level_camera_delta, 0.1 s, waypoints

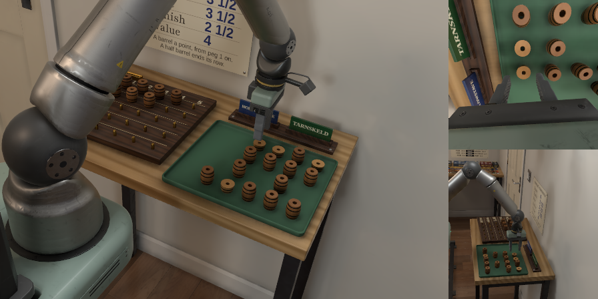R 148 605 918, 0 100 0, -40 0 -92, 46. Base. Camera 1526, 6 59 81, 100 -9 0

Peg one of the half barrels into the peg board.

R500524500500500500500 B500501500
